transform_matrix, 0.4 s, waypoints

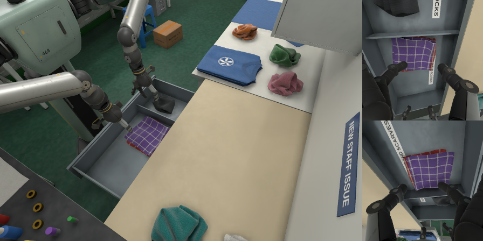R 492 -88 858, 16 16 -97, -97 20 -12, 59, tips 0 -40 145, 23 103 129, 0 37 147, -23 102 129. L 502 108 869, 22 -5 -97, 97 -9 22, 59, tips 0 39 145, 23 -103 129, 0 -37 146, -23 -103 129. Base. Camera 1000 -386 1592, -32 49 -81, 87 49 -4
right matrix: -0.180 -0.971 0.156 0.492 -0.965 0.205 0.162 -0.088 -0.189 -0.121 -0.974 0.858; gripper: 0.059; thumb: 0.000 -0.040 0.145; index: 0.023 0.103 0.129; middle: 0.000 0.037 0.147; ring: -0.023 0.102 0.129
left matrix: 0.099 0.971 0.216 0.502 0.995 -0.090 -0.053 0.108 -0.032 0.221 -0.975 0.869; gripper: 0.059; thumb: 0.000 0.039 0.145; index: 0.023 -0.103 0.129; middle: 0.000 -0.037 0.146; ring: -0.023 -0.103 0.129
base: 0.000 0.000 0.000

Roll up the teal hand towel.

right matrix: -0.493 -0.852 0.173 0.486 -0.852 0.514 0.103 -0.123 -0.177 -0.096 -0.979 0.895; gripper: 0.060; middle: 0.000 0.038 0.147; ring: -0.023 0.103 0.129
left matrix: 0.171 0.954 0.247 0.523 0.985 -0.166 -0.042 0.204 0.001 0.250 -0.968 0.922; index: 0.023 -0.102 0.129; middle: 0.000 -0.038 0.146; ring: -0.023 -0.103 0.130
